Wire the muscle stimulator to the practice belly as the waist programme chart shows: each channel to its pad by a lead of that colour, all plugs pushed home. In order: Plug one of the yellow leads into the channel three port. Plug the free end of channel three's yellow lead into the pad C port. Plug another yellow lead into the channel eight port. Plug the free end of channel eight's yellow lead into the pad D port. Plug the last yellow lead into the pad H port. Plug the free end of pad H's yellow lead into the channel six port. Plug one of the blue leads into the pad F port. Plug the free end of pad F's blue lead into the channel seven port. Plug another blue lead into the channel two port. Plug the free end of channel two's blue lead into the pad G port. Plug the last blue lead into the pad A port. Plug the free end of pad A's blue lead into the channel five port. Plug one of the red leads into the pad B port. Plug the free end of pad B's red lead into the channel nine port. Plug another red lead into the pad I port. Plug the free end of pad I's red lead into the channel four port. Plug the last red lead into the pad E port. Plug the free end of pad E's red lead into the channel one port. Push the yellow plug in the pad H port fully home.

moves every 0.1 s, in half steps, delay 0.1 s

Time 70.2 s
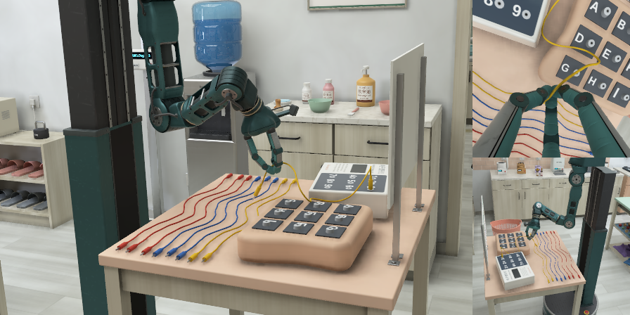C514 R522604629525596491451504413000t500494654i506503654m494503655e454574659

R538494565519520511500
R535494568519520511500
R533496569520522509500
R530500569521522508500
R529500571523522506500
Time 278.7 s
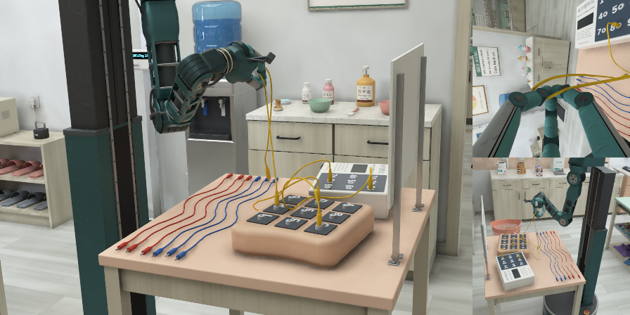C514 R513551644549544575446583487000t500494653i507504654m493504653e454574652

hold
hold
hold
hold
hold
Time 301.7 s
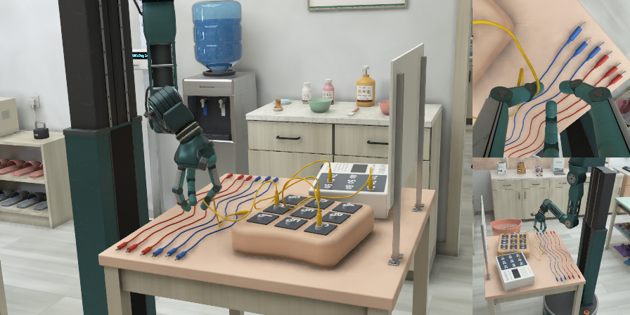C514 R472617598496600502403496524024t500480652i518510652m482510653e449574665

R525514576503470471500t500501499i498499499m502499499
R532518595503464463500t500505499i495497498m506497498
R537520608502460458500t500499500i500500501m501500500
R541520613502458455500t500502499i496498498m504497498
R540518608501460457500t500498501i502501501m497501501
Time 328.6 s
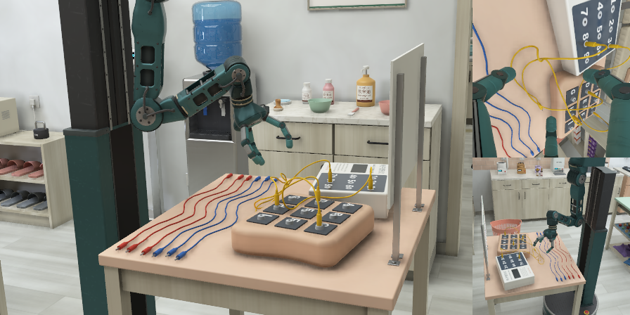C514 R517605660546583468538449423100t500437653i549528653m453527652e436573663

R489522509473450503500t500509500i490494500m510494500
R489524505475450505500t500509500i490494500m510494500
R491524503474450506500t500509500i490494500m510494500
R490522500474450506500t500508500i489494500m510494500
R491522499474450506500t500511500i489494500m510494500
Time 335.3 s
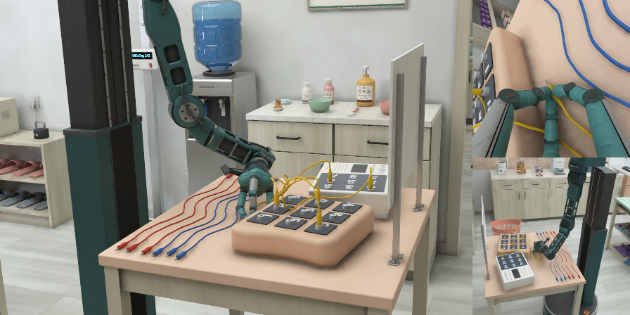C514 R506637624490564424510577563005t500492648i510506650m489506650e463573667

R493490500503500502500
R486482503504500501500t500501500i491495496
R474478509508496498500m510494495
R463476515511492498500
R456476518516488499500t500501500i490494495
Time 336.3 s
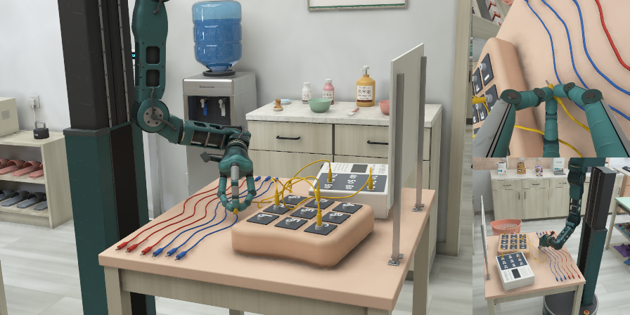C514 R495630629497575433504567574004t500494648i510506651m489506651e440574660

hold
hold
R489500478497504501500
R479500456494508501500
R474500446492510502500
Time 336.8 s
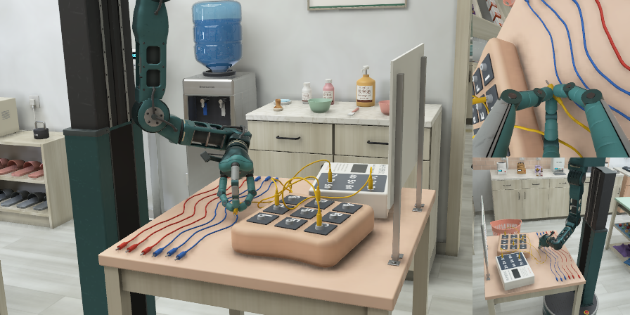C514 R494630626495573432505568573004t500494648i510506651m489506651e439574661

R476500444490508500500
R479502442490508500500
R483506440492508502500
R489510439492508502500
R492512441492508502500
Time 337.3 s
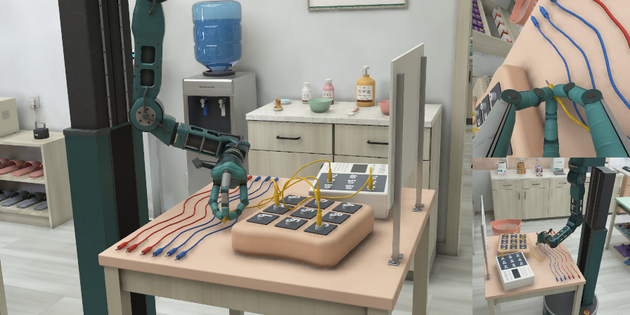C514 R488630610488568428510573568004t500494648i510506651m489506651e438574664

R494512442493506500500
R496512446493506500500
R498516467
R501520488
R503518499498500499500
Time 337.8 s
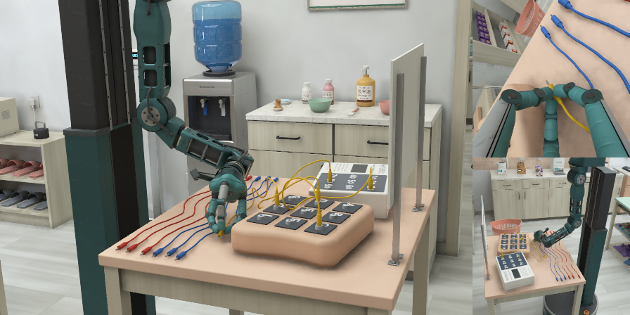C514 R486634598484565425513576563004t500494648i510506651m489506651e444574665

R502512501
Rt500497501i494496497m507496497
Rt500492503i501500500m500500499
Rt500488504i505503501m495503501
Rt500490503i506503501m494503501
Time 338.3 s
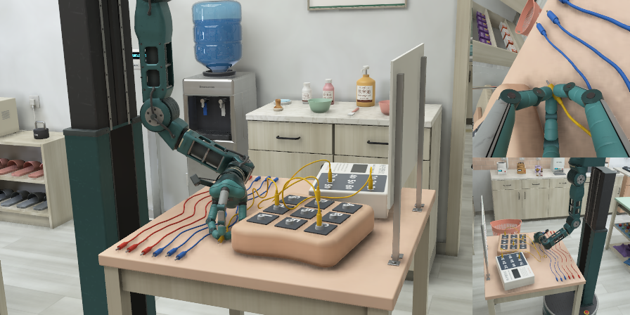C514 R487636598484564425513577563008t500489650i512507652m489507651e446574664

Ri505503501m494503502
Rm497501501
R500490500
R500482500
R498486499
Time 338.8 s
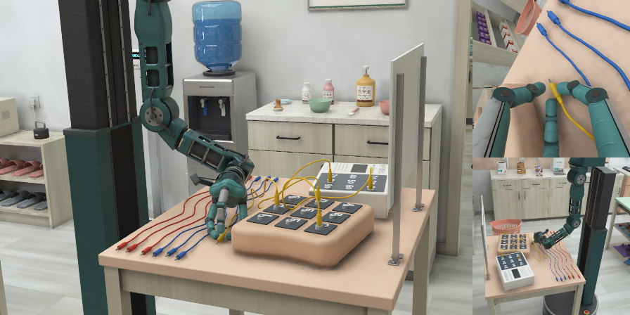C514 R487635598484564425513577563021t500481652i517510652m484509653e444574665

Ri499500500
hold
hold
hold
hold
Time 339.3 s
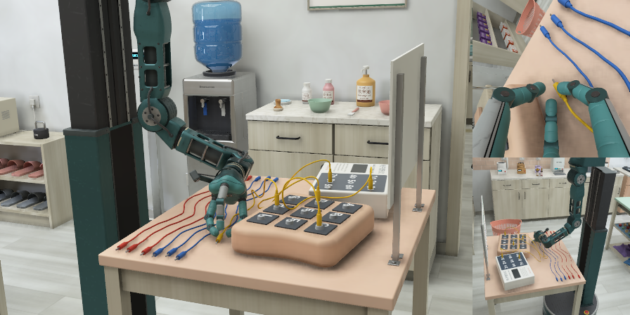C514 R486634598484564425513577563021t500481652i516509653m483510653e444574665

R503492514
R504484529497502501500
R508482545497506501500
R512482550500510500500
R513484548503510499500
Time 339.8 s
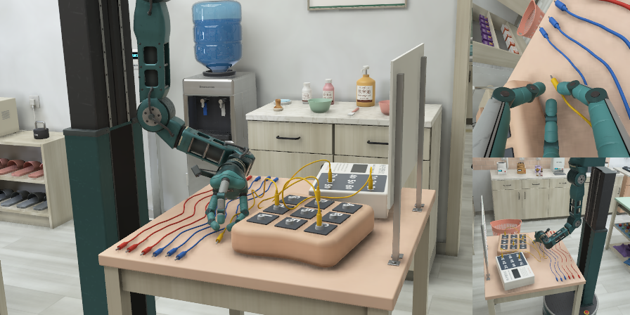C514 R487631605482563424515578561021t500481652i516509652m483510653e444574664

R510488538503508499500
R505494521
R501498506502502501500
R500500500
hold
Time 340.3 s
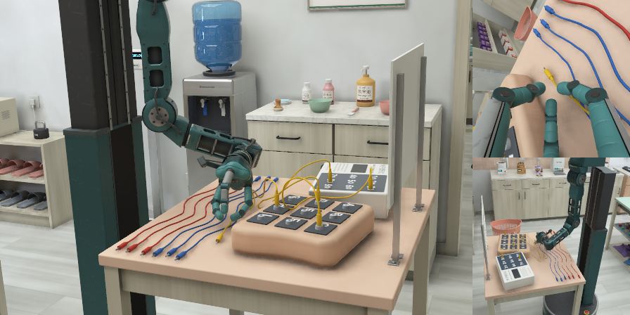C514 R489628611479564426518577562021t500481652i516509652m483510653e446574663

hold
hold
R492506470500502500500
R483512440500504500500
R479522432500506500500
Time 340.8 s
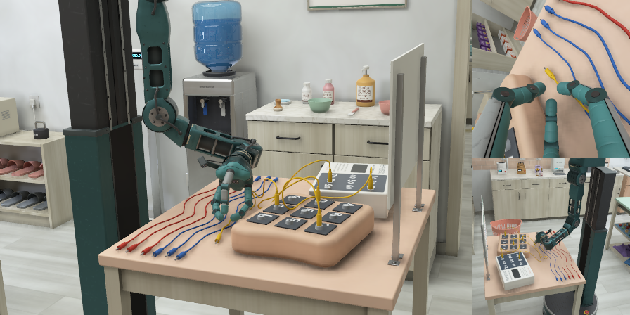C514 R488629607478564427518577562021t500481652i516509652m483510653e446574664

R484528443
R490528466
R496522488
R500518500
R503520499i506503503
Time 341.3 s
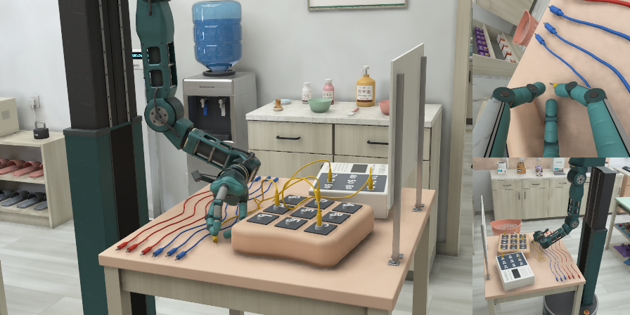C514 R485635598476564427519577561017t500481652i510506649m483510653e450574663

R499520497i509505505
R498518496i513507507
R497512498i509505504
Ri505503502m498501501
Rt500504498i499499499m502499499
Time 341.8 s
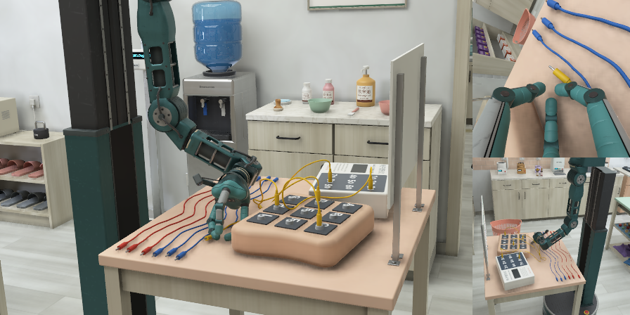C514 R486637598477564427520577561016t500481652i513508651m486508651e451574663

R494512498t500507497i494497497m506496497
R496514499t500509496i491495495m509495495
Rt500504499i497498499m504498499
R498508499t500504499i497498499m504498499
R499508497t500500501i500500501m501500501
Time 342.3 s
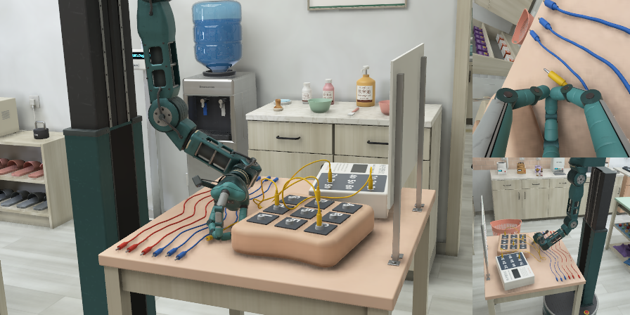C514 R485638598476564427519577561001t500489649i506504648m492504648e451574663

Rt500503499i497498499m504498498
R499510497t500504499i496498499m505497498
Rt500504498i495497498
Rm505497498
R499502497t500504498i495497497m506497497
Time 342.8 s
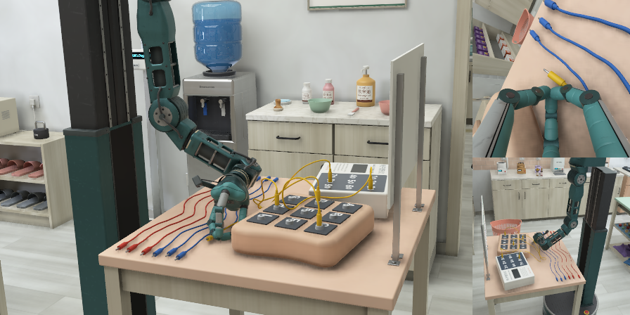C514 R485638598476564427519577561000t500491649i506503648m493504649e452574663

R498492499
R499484497
R498476499i494497497
R497468501
R499466502t500495503i505503503m496503503
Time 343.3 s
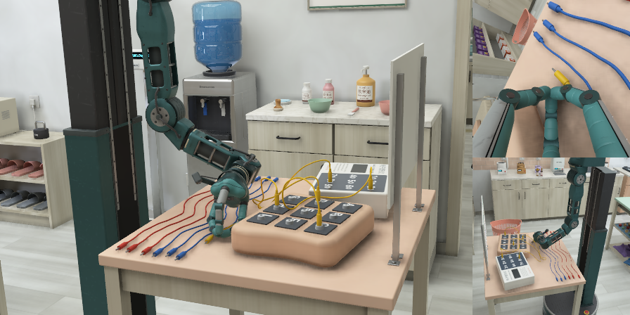C514 R485634597476564427520577561000t500491649i506503649m493504649e448575664

R500478500t500499501i500500501m500500501
Rt500503499i495497498m505497498
Rt500499501i503502502m498501502
Rt500500501i500500501m501500500
R499500502t500493502i508504502m493504502
